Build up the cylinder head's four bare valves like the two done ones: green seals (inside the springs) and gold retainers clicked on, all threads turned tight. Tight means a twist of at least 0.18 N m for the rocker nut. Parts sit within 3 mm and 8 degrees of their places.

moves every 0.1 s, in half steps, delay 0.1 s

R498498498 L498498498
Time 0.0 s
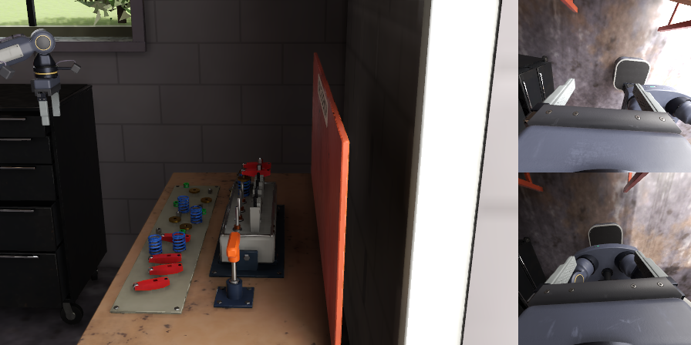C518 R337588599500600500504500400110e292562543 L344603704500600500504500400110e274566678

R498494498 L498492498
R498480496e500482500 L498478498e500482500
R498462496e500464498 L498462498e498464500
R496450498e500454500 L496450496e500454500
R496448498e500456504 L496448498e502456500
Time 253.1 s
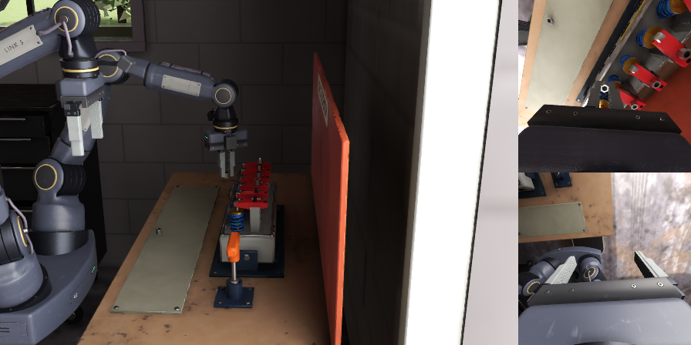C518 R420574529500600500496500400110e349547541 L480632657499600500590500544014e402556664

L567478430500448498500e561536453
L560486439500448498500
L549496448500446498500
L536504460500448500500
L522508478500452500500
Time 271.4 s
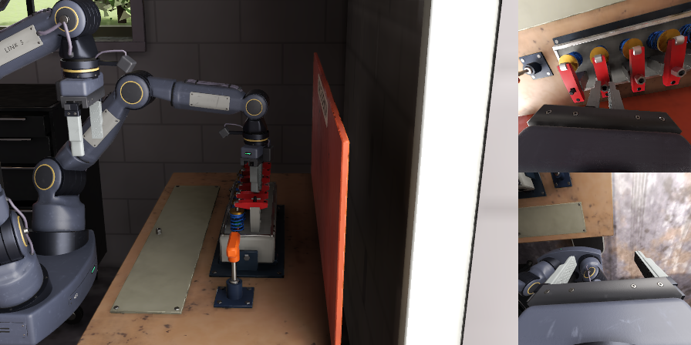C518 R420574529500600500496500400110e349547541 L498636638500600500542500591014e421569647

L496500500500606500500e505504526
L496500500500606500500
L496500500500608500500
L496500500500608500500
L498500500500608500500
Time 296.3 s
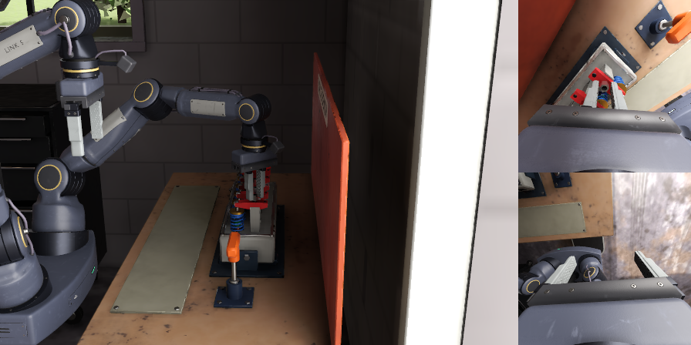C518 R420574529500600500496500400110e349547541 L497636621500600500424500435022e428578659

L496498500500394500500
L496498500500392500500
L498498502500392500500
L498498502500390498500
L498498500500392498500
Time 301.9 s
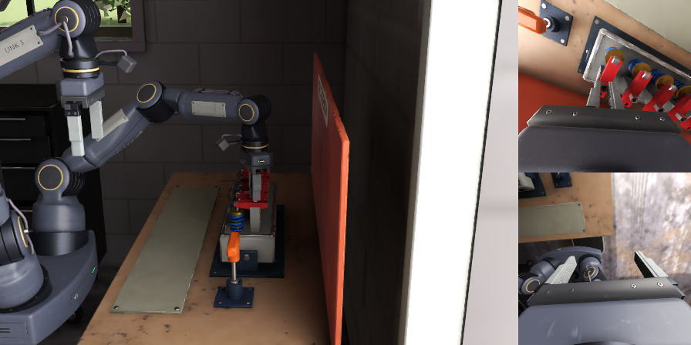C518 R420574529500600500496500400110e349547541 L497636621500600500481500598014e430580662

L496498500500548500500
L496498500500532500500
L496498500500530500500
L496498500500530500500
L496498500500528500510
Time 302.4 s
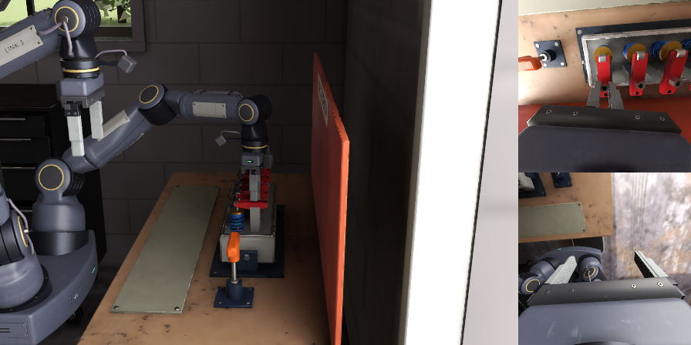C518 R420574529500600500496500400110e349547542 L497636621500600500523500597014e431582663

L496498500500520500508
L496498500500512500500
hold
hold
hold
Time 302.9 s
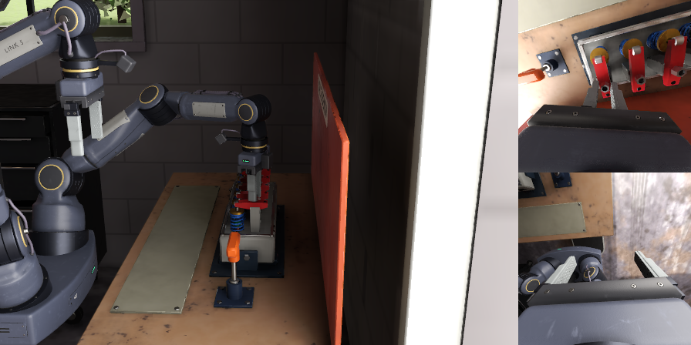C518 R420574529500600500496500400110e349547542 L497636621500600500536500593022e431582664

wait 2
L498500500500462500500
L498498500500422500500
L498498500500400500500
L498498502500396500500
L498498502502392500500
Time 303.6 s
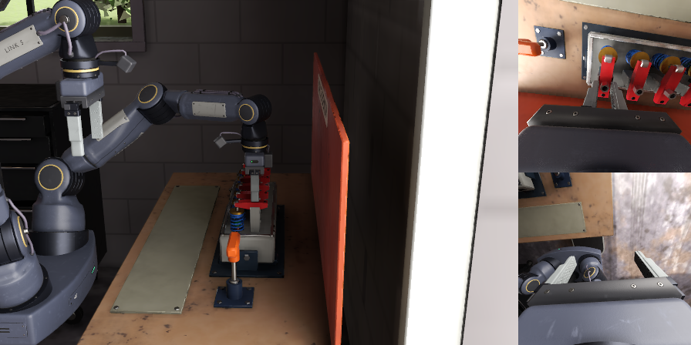C518 R420574529500600500496500400110e349547541 L497636621500600500491500600022e430581662

L498498500502390498500
L498498500500390498500e495492492
L496498500500390500500
L498498502500392500500
L498498500500392500500
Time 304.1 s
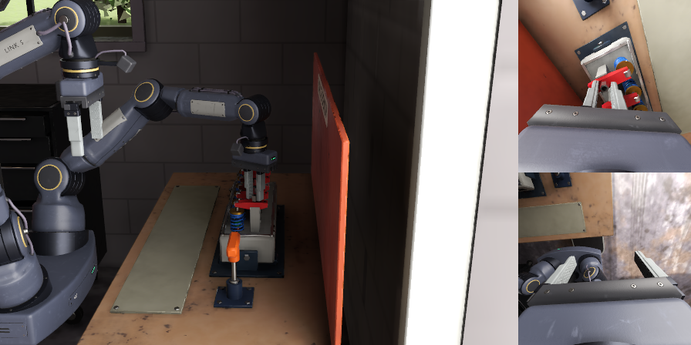C518 R420574529500600500496500400110e349547541 L497636622500600500412500547022e429578660

L498498500500392500500
L498498500500390500500
L498498500500392500500
L496498502500392500500
L496498500500392498500
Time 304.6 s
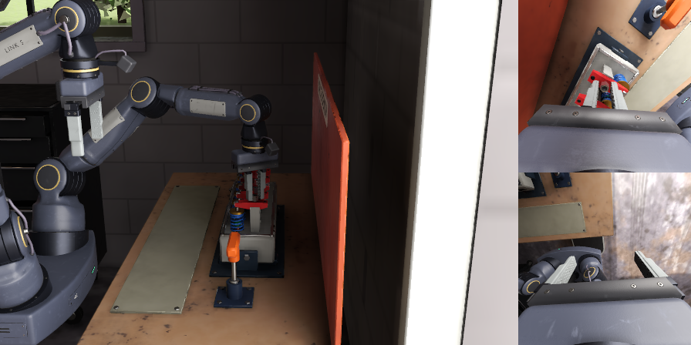C518 R420574529500600500496500400110e349547541 L497636621500600500413500451022e427576656

L498500500500392498500e497496492
L498500500500394500500
L498500502500392500500
L498498500500390500500
L496498500498390500500
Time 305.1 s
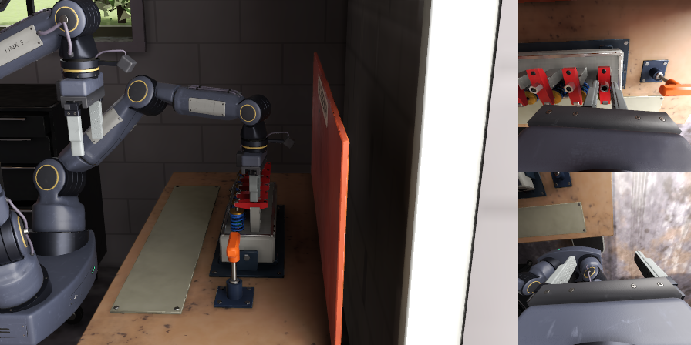C518 R420574529500600500496500400110e349547541 L497636622500600500493500400022e425574653

L498498500498392500500
L498498502500390500500
L498498500500392500500
L498498500500392500500
L496498500500392500500
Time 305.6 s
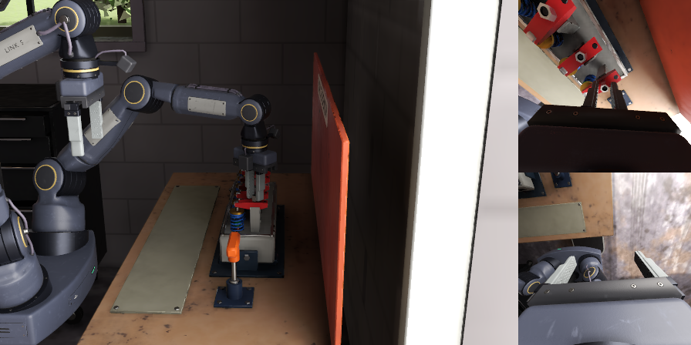C518 R420574529500600500496500400110e349547541 L497636621500600500580500440022e424572648

L496500502502392500500
L498500500500392500500
L498498500500394498500
L498498500500390498500
L498498500500392500500
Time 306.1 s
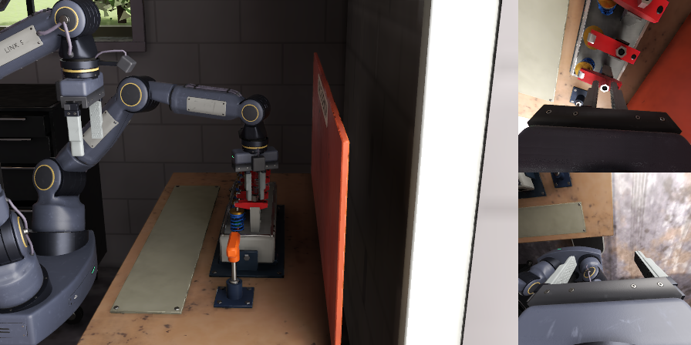C518 R420574529500600500496500400110e349547541 L497636621500600500594500534022e422571643

L498498502500398500500
L498498502500412500478e499500492
L496498500500440500500
L498500502500472500500
hold
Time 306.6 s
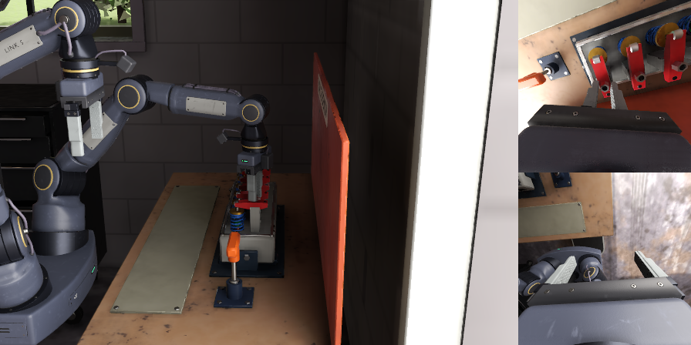C518 R420574529500600500496500400110e349547541 L497636621500600500539500592016e421570640

hold
hold
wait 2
L498500500500538500500
L498500500500578500500
L498500500500600500500
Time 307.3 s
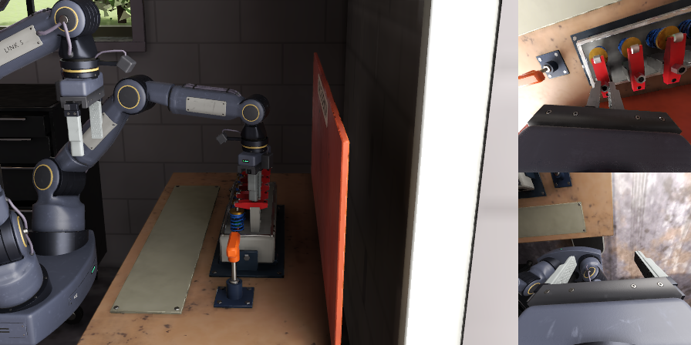C518 R420574529500600500496500400110e349547541 L497636621500600500545500589014e422571640

L498500500500606500500
L498500500500606500500
L498500500500610500500
L498500500500608500500
L498500500500608500500
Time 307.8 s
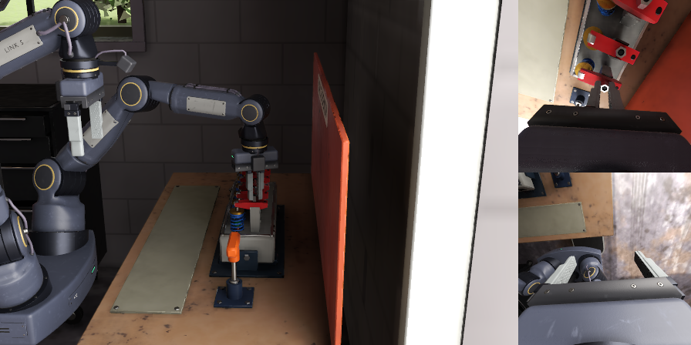C518 R420574529500600500496500400110e349547541 L497636622500600500599500514014e423571645

L498500500500608500500
L496500500500608500500
L496500500500608500500
L496500500500606500500
L496500500500608500500
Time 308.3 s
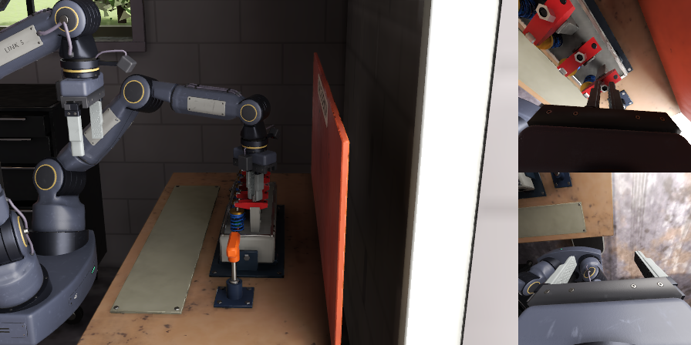C518 R420574529500600500496500400110e349547541 L497636622500600500566500425014e424572649

L496500500500610500500
L496500500500608500500
L496500500500610500500
L496500500500610500500
L496500500500606500500e512514517
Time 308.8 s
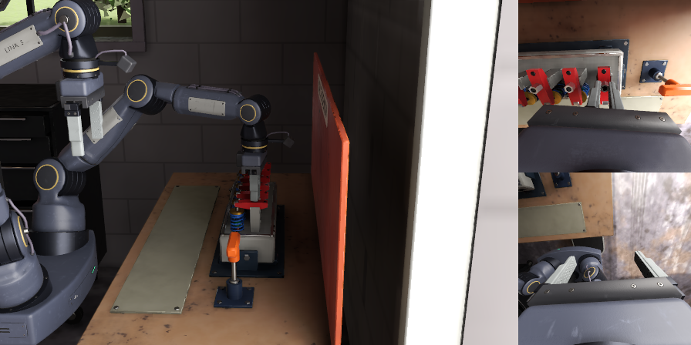C518 R420574529500600500496500400110e349547541 L497636621500600500473500404014e425574653

L496500500500606500500
L496500500500608500500
L496500500500610500500
L496500502500608500500
L496500502500608500500
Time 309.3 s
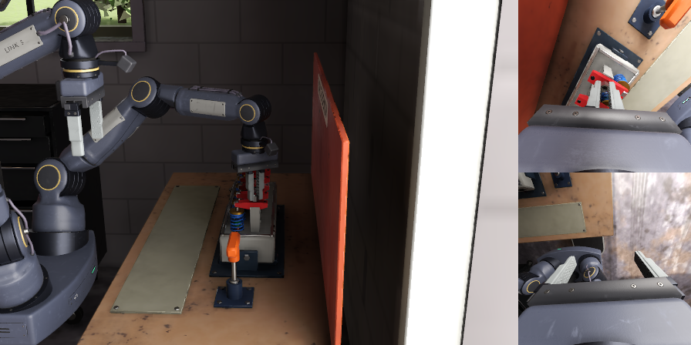C518 R420574529500600500496500400110e349547541 L497636621500600500405500470014e427576657

L498500502500608500500
L498500502500610500500
L498500502500608500500
L498500500500610500500
L498500500500610500500
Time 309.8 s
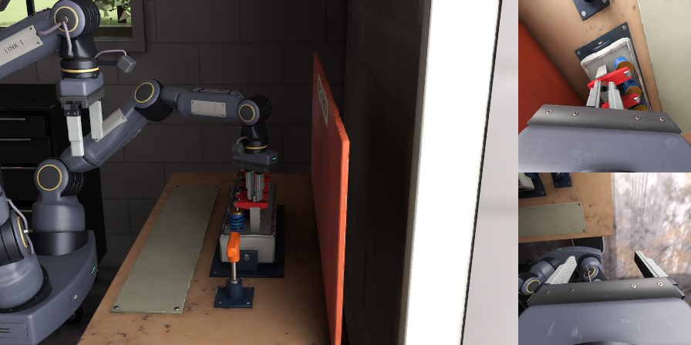C518 R420574529500600500496500400110e349547541 L497636621500600500423500563014e429579660

L498500500500608500500e509516513
L498500500500608498500
L498500500500600500500
L498500500500590500510
L498500500500558500508
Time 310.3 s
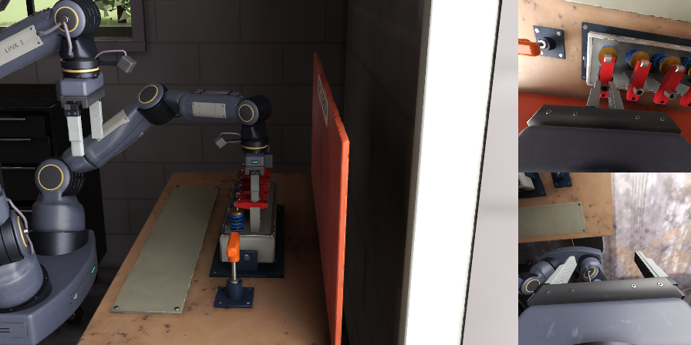C518 R420574529500600500496500400110e349547541 L497636621500600500509500600014e431582663

L498500500500526500500
hold
hold
hold
hold
hold
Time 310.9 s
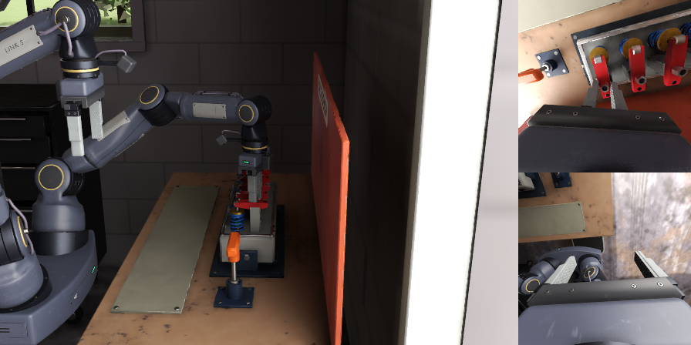C518 R420574529500600500496500400110e349547541 L497636621500600500536500593022e431583663

L498498500500462500500
L498498500500422500500
L496498500500398498500
L496498502500390498500
L498498500500388500500
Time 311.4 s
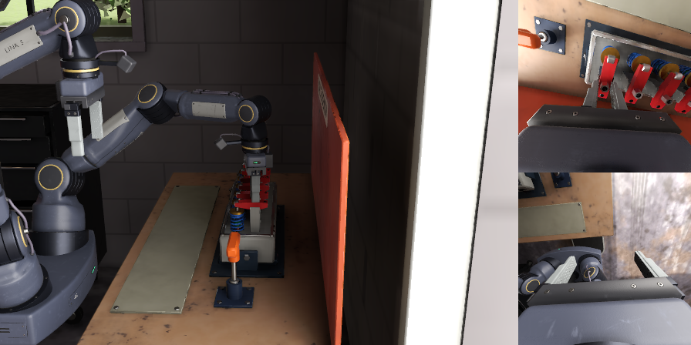C518 R420574529500600500496500400110e349547541 L497636621500600500481500598022e430581662

L498498500500388500500e499496490
L498498500500388500500
L498498502500386500500
L498498500500388500500
L498498500500388500500
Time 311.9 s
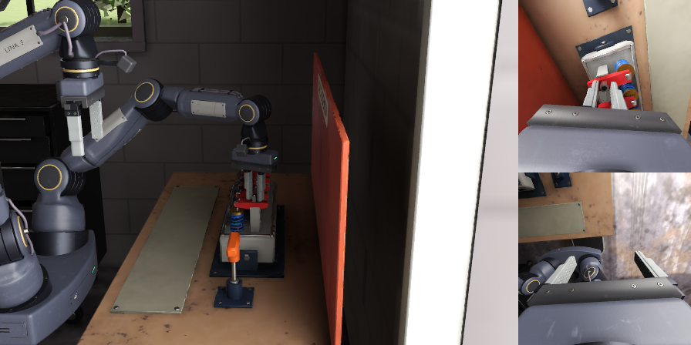C518 R420574529500600500496500400110e349547541 L497636622500600500406500534022e429578660

L498498500500388498500
L496498502500388500500
L496498500500388500500
L498498500500390500500
L498498500500388500500
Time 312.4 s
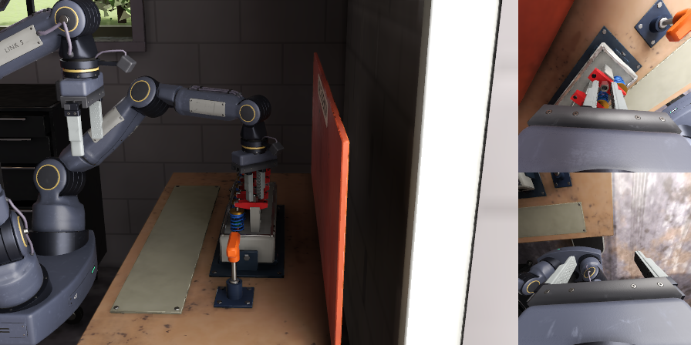C518 R420574529500600500496500400110e349547541 L497636621500600500423500437022e427575656

L498498500500390500500
L498500500500388500500
L498500502500390500500e497496490
L498498502500388498500
L496498500500386498500
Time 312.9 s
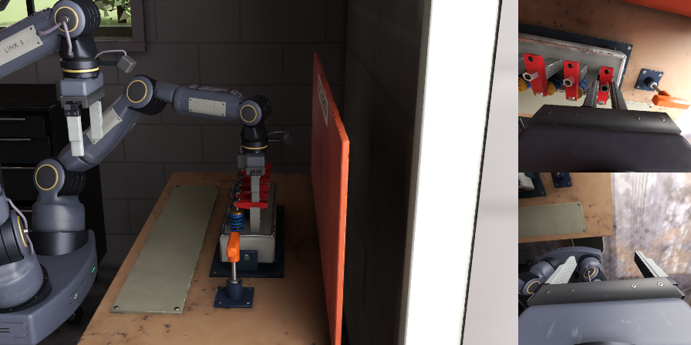C518 R420574529500600500496500400110e349547541 L497636622500600500514500401022e425573652

L496498500500388500500
L498498500500388500500
L498500500500388500500
L498500500500390500500
L498498502500398500500
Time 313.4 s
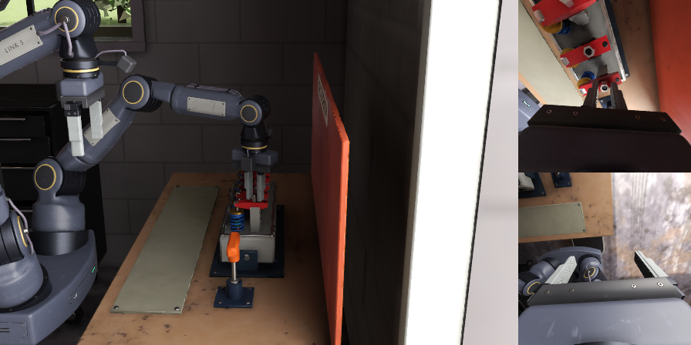C518 R420574529500600500496500400110e349547541 L497636621500600500592500460022e423572647

L498498500500408498478
L496498500500440498500
L496498500500472500500
hold
hold
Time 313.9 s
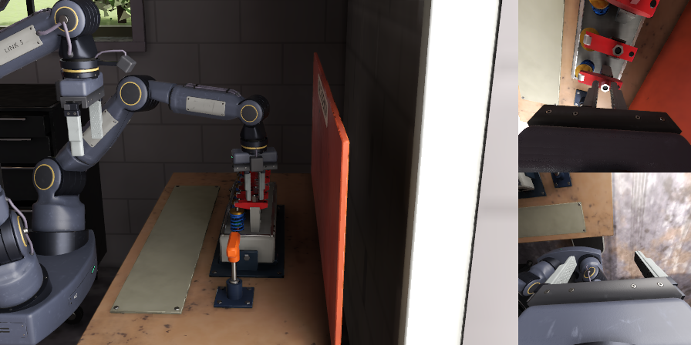C518 R420574529500600500496500400110e349547541 L497636621500600500599500516018e422571644

hold
hold
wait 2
L496500502500540500500
L496500502500580500500
L496500502500600500500
